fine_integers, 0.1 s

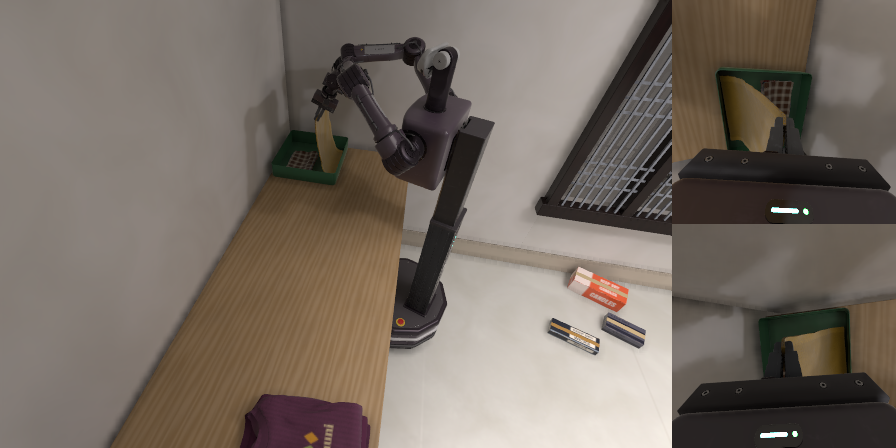R 684 -289 348, 46 -16 -87, -86 -31 -40, 3. L 599 -53 357, 40 9 -91, 86 31 41, 3. Base. Camera -242 1184 1145, 36 -61 -70, -85 -52 2
68364,-28876,34820,-23118,17482,-7179,307,59921,-5350,35666,16428,22986,4491,292,0,0,0

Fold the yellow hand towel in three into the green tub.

68458,-28863,33611,-23243,17531,-7120,0,60134,-5290,34496,16470,23058,4340,46,0,-7,-4
